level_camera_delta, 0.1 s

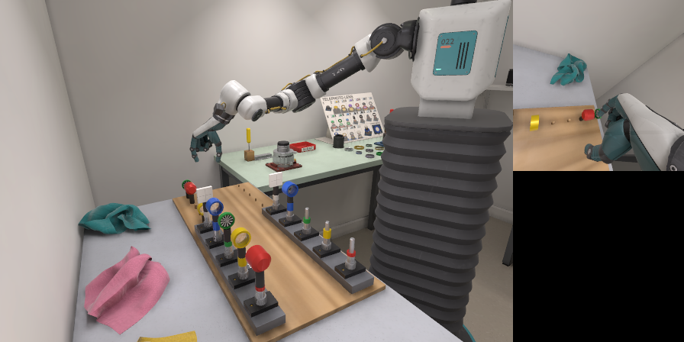R -171 279 921, 1 100 0, -98 1 21, 39, tips 15 10 124, 15 83 125, 7 44 74, -10 40 66, -21 39 59. Base. Camera 459, -1 34 94, 100 4 0

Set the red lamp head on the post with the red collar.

R453526518500469501501t500499500m500500499r500500500l500500500 B500500500
